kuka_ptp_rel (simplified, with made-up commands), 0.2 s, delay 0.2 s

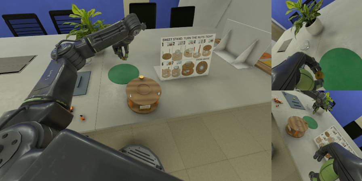R joints 130 67 -97 89 -54 89 151, 423 -319 345, -2 -2 -100, 51 86 -3, 36, tips 15 21 125, 23 72 125, 6 73 125, -10 40 66, -22 39 60. L joints 92 35 -77 80 51 -115 100, 580 291 191, -1 0 -100, -37 -93 0, 19, tips 16 -28 124, 24 -62 125, 7 -62 125, -11 -43 56, -22 -42 51. Torso joints 296. Base. Head 20 50. Camera 94 26 510, 60 22 -77, 34 -94 0

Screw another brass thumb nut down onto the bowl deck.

R: PTP_REL {A1 -0.11, A2 0.14, A3 -0.05, A4 0.22, A5 -0.06, A6 -0.17, A7 -0.02}
R: GRIP(36.2)
L: PTP_REL {A1 3.25, A2 -4.09, A3 -4.03, A4 5.06, A5 6.50, A6 0.09, A7 7.59}
L: GRIP(4.0)
SET_torso({t1 1.4})
